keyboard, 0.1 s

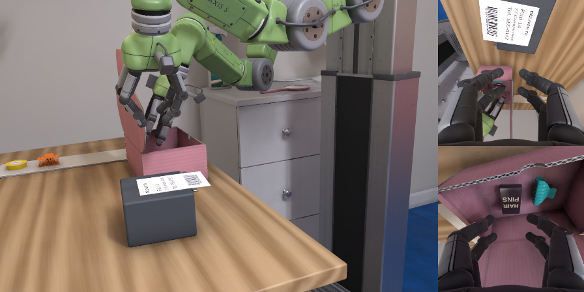R -173 221 939, -41 91 -9, 21 0 -98, 54, tips 18 -35 147, 18 35 147, -18 35 147, -18 -34 147. L -124 125 689, -13 94 32, -92 0 -38, 26, tips 18 21 146, 18 -21 146, -18 -21 146, -18 21 146. Base. Camera 310, -1 27 96, 100 5 0

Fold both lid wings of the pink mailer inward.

R> r10 L> r10
